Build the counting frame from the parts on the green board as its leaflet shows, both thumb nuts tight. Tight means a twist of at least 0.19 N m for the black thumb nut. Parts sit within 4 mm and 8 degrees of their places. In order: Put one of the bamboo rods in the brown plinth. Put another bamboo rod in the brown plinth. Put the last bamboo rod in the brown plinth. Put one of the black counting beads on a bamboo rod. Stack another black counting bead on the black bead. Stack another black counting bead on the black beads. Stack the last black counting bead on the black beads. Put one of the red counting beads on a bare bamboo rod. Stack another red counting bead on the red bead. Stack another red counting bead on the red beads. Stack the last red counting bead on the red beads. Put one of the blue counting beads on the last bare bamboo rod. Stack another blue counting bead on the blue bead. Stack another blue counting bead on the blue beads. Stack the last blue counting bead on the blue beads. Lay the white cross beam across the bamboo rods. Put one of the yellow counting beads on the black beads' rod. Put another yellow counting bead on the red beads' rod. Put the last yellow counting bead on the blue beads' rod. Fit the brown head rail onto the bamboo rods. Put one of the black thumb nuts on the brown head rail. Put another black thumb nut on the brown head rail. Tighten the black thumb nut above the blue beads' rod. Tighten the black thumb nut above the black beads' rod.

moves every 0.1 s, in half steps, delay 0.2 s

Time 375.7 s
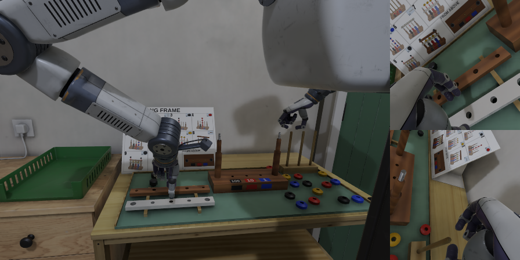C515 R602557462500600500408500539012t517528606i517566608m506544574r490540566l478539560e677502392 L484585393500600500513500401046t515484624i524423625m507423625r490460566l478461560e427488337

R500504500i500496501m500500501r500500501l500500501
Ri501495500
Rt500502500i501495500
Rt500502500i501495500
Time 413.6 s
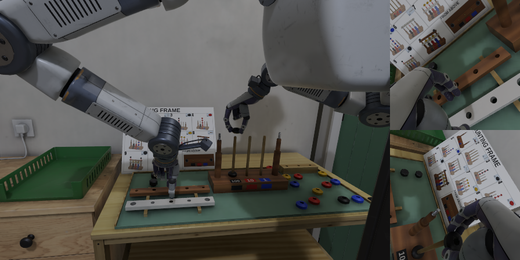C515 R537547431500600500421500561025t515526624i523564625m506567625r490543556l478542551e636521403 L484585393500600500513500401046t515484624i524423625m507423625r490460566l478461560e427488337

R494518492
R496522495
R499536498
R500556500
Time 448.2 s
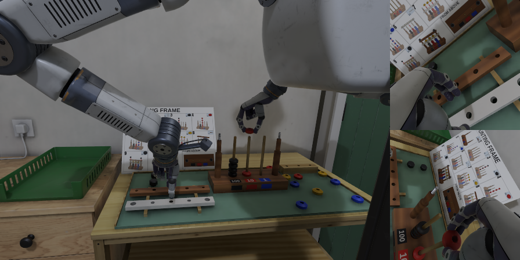C515 R550547432500600500416500554025t515527624i524565625m506569625r490542556l478542551e653507408 L484585393500600500513500401046t515484624i524423625m507423625r490460566l478461560e427488337

R502526499
R501546502
R504566503
R504576503
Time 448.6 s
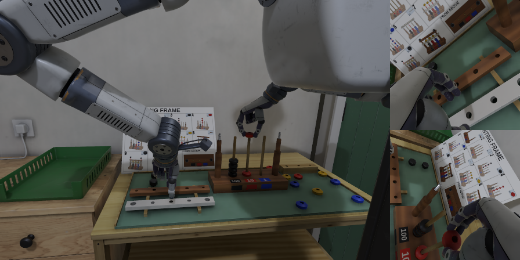C515 R550553432500600500416500554024t515527624i524564625m506569625r490543556l478542551e653509407 L484585393500600500513500401046t515484624i524423625m507423625r490460566l478461560e427488337

R504570503t500510498i499497499m500494498
R503546501t500503499i500499499m500498499
R503522501t500499500i500501500m500501500e501500497
Rt500497500i500503500m500503500
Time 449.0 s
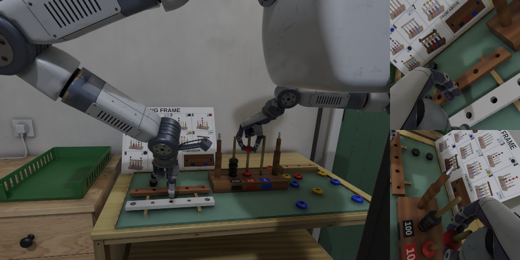C515 R551566432500600500416500554025t515526624i524565625m506569625r490543556l478542551e653514403 L484585393500600500513500401046t515484624i524423625m507423625r490460566l478461560e427488337

R501502502t500495500i500505500m500505500
Rt500491500i500512500m500509500r500499502l500498504
R500500500t500493500i500509500m500505500r500498506l500499503
Rr500499504l501498506
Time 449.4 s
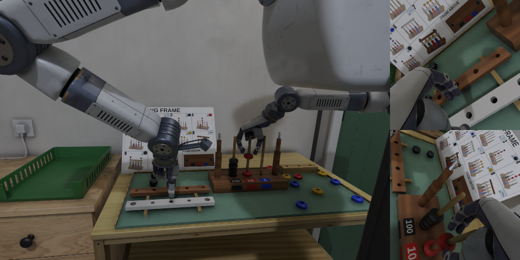C515 R551567433500600500416500554034t515522624i524569625m506573625r490543556l478542551e653513403 L484585393500600500513500401046t515484624i524423625m507423625r490460566l478461560e427488337

Rl501500503
R500490500r500500502l500500503
R500464500500496500500l500500502
R500438504500492500500r500500502
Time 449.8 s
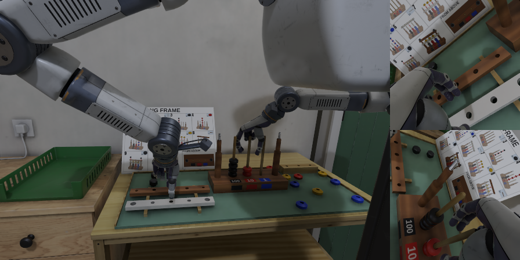C515 R551566433500600500416500554045t515517624i524576625m506577625r490541561l478540557e653513403 L484585393500600500513500401046t515484624i524423625m507423625r490460566l478461560e427488337

R497424517498486501500r500500502
R497434535497480499500r500500502l501500501
R500472560499472498500
R512512572500464500500r500500501
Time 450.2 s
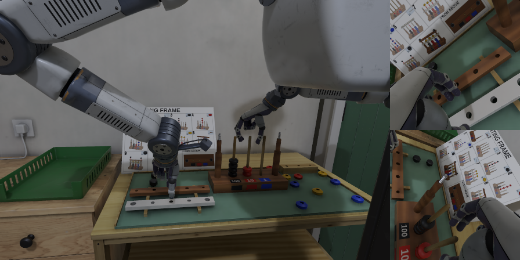C515 R551555435500600500412500548045t515516624i524576625m506577625r490541564l478540558e654508406 L484585393500600500513500401046t515484624i524423625m507423625r490460566l478461560e427488337

R538544568500460500500r500499501
R560562555499460503500
R574572547501462502500r500499501
R576574543501460502500
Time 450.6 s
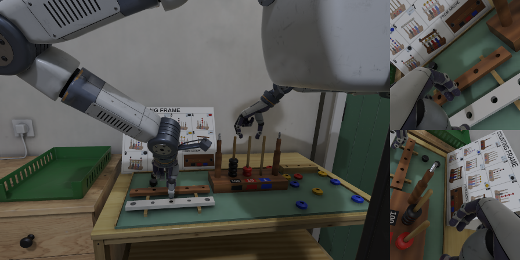C515 R557560449501600500402501521045t515516624i524577625m506577625r490540565l479540559e655501411 L484585393500600500513500401046t515484624i524423625m507423625r490460566l478461560e427488337

R575572544500460500500
R572574543500460500500
R572574543500460500500
R571570541500460500500
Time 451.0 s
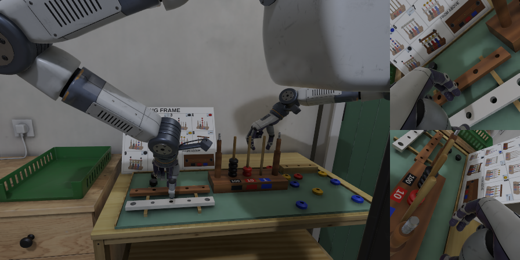C515 R571573457500600499400500498045t515516624i524577625m506577625r490540566l479540559e655503410 L484585393500600500513500401046t515484624i524423625m507423625r490460566l478461560e427488337

R561560535500466500500
R546546527502474499500
R523524516502486499500
R508508507
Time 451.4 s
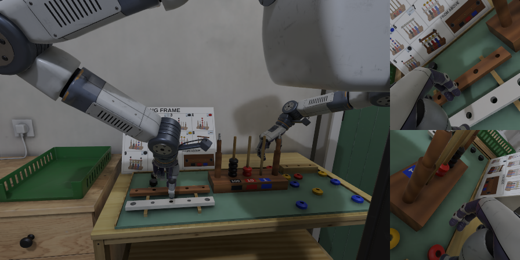C515 R585587465500600499404500472045t515516624i524577625m506577625r490540566l479540559e645508411 L484585393500600500513500401046t515484624i524423625m507423625r490460566l478461560e427488337

hold
hold
R500520500
R501540502t500501500
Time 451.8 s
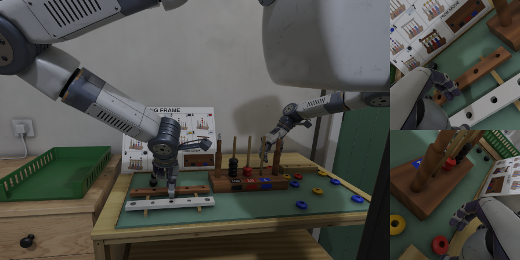C515 R585588466500600500405500470045t515516624i524577625m506577625r490540566l479540559e644508412 L484585393500600500513500401046t515484624i524423625m507423625r490460566l478461560e427488337

R500550500t501506499i499498500m500498499r500500499
R500546500t500505500i500496500m500495500r500501500
R499532498t500504500
R500514500t500503501i500497501m500496501r500500501
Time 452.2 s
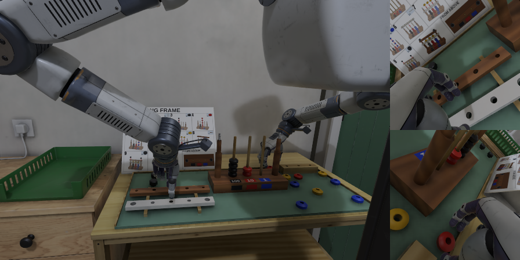C515 R586595466500600500405500470041t515520624i524575625m506576625r490540566l479540559e639510412 L484585393500600500513500401046t515484624i524423625m507423625r490460566l478461560e427488337

R501504502t500503500i500496500m500495500
Rt500504500i500496500m500495500
Rt500504500i500495500m500495500
Rt500504500i500496500m500495500
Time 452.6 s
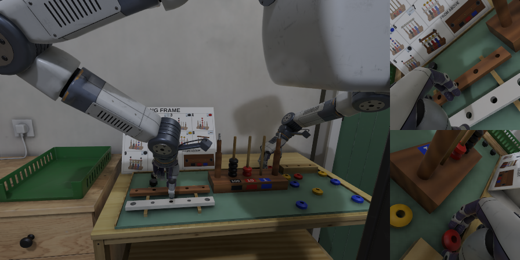C515 R586598466500600500405500470030t515524624i524570625m506569625r490540566l479540559e635512411 L484585393500600500513500401046t515484624i524423625m507423625r490460566l478461560e427488337

Rt500501500i499500500m500499500
Rt500506498i499499499m500498498r500500499
R500500500t501512497i499496499m500496498r500500497l500500498
R492488497500504500500t501515496i500493498m500493497
R479468488500510500500t501513497m500493498r500500497l501500497
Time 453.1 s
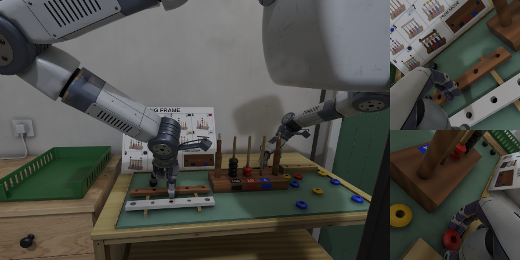C515 R586598466500600500405500470028t515525624i523569625m506567625r490540566l479540559e635512411 L484585393500600500513500401046t515484624i524423625m507423625r490460566l478461560e427488337

R465444477500518500500r500500497e569484491
R454426469500524500500r500500497l501501498e576474492
R447414464501528502500t501513497r500500497l500500498e569468496
R441412462501530502500r500500497l500500498
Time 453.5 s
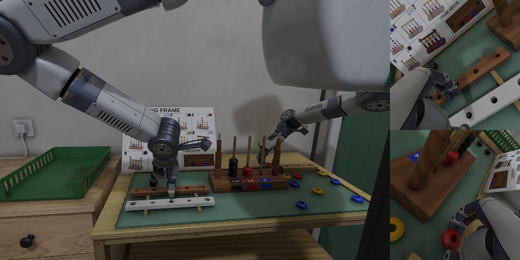C515 R582593464501600500403501476026t515526624i524568625m506567625r490540562l479540556e642510410 L484585393500600500513500401046t515484624i524423625m507423625r490460566l478461560e427488337

R441410462498530501500
R442412463498530501500r500501497l500501498
R443414461498530501500
R445416455498530501500
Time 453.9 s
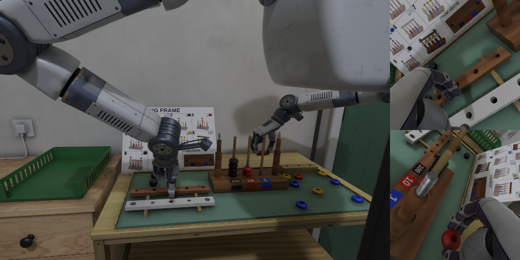C515 R571575457500600501400500496026t515526624i524568625m506567625r490540559l479540554e654504410 L484585393500600500513500401046t515484624i524423625m507423625r490460566l478461560e427488337

R449416449498530501500r500501499l500501499
R454420442500530500500
R459426438500530500500
R462434436498528501500r499501499l500500499
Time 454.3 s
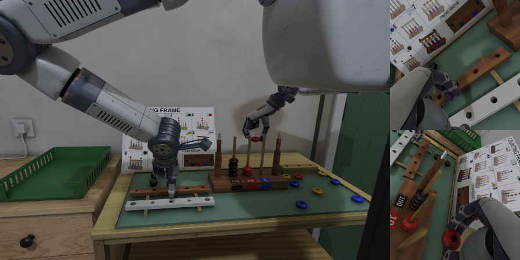C515 R560558448500600500401500516026t515526624i524568625m506567625r490541557l479541552e657498411 L484585393500600500513500401046t515484624i524423625m507423625r490460566l478461560e427488337

R471458445498524501500
R481492465500516500500
R491514482500508500500
hold
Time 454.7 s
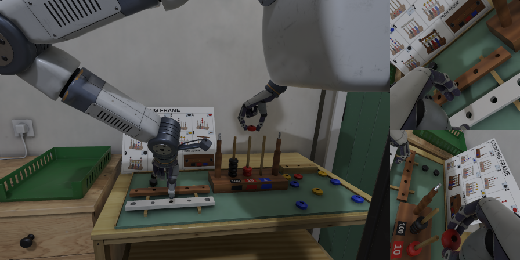C515 R553545435500600500406500534026t515526624i524568625m506567625r490542556l478542551e657498412 L484585393500600500513500401046t515484624i524423625m507423625r490460566l478461560e427488337

hold
hold
R500508500
R502514499
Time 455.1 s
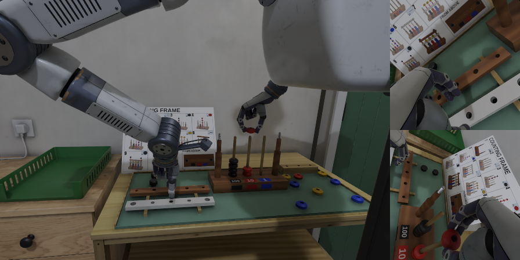C515 R551547433500600500407500538026t515526624i524568625m506567625r490542556l478542551e656500411 L484585393500600500513500401046t515484624i524423625m507423625r490460566l478461560e427488337

R502520499
R502526499
R500546500
R500566500e495522489
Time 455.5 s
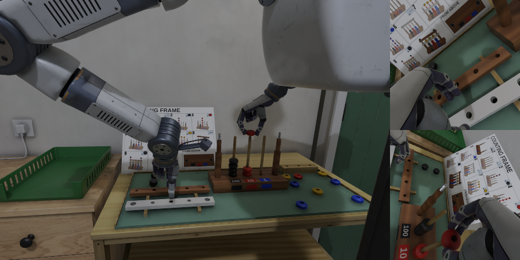C515 R552550433500600500407500538026t515526624i524568625m506567625r490542556l478542551e656501411 L484585393500600500513500401046t515484624i524423625m507423625r490460566l478461560e427488337

R499576498
R500570500t500510497i499495499m500495498r500501500
R499548498t500503500i500498500m500498500
R500522500t500499500i500501500m500501500r500499500
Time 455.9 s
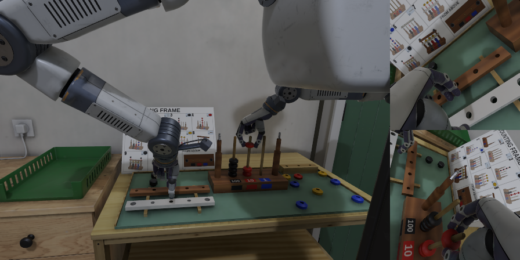C515 R552563433500600500407500538026t515526624i524568625m506567625r490542556l478542551e655505409 L484585393500600500513500401046t515484624i524423625m507423625r490460566l478461560e427488337

Rt500497500i500503500m500503500r500499500
Rt500496500i500505500m500505500
Rt500492500i500508500m500509500r500499504l500499503
Rt500494500i500505500m500507500
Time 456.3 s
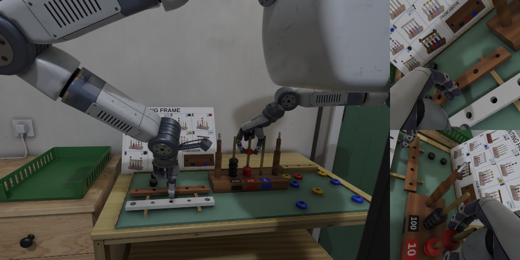C515 R552567433500600500407500538033t515523624i524571625m506570625r490542556l478542551e654508407 L484585393500600500513500401046t515484624i524423625m507423625r490460566l478461560e427488337

Rr500499507l501498506
Rl501499503
R500484500500498500500r500500504
R500458500500494500500r500500502l500500502
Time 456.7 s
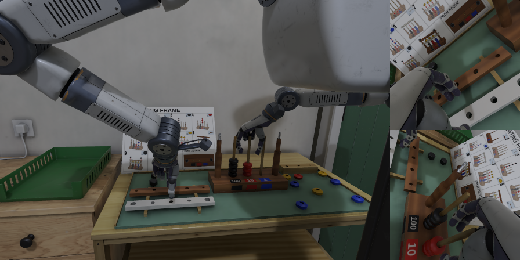C515 R552567433500600500407500538044t515517624i524576625m506577625r490540562l478540556e654508407 L484585393500600500513500401046t515484624i524423625m507423625r490460566l478461560e427488337

R504426503500490500500i499501500r500500502
R505402502500484500500
R525404506499478498500r500500501l500500502
R555426513499470498500
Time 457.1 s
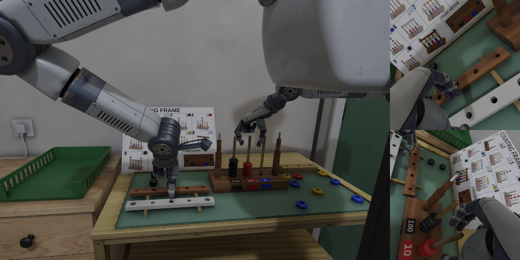C515 R552554433500600500405500532045t515517624i523577625m506577625r490540565l478539558e656501410 L484585393500600500513500401046t515484624i524423625m507423625r490460566l478461560e427488337

R584454522498466501500l501500501
R603474526498464501500
R612490526498464501500
R613498527498462501500
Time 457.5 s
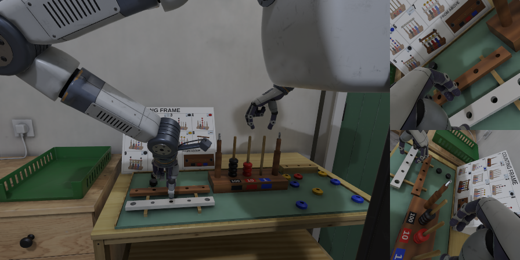C515 R567543437500600500401500510045t515517624i523577625m506577625r490540566l479539559e668490409 L484585393500600500513500401046t515484624i524423625m507423625r490460566l478461560e427488337

R606508526498462501500
R596518525499460498500e529486477
R586530521499460498500
R576540519500460500500
